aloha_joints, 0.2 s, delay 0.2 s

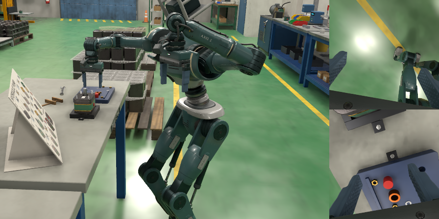R joints 79 69 -77 116 -93 94 -9, 400 -308 106, 0 0 -100, 82 -57 0, 72. L joints 150 79 -122 103 106 -115 31, 351 438 294, 0 1 -100, 12 -99 -1, 110. Torso joints 389. Base. Camera 970 1476 623, -46 -82 -33, -88 48 3
[2.613, 1.382, -2.121, 1.799, 1.852, -2.003, 0.544, 1.00, 1.377, 1.200, -1.343, 2.021, -1.617, 1.642, -0.159, 0.65, 0.389, 0.000, 0.000, 0.000]

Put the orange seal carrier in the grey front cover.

[2.613, 1.382, -2.122, 1.799, 1.851, -2.003, 0.544, 1.00, 1.261, 1.477, -1.369, 2.088, -1.646, 1.488, -0.308, 0.35, 0.389, 0.000, 0.000, 0.000]
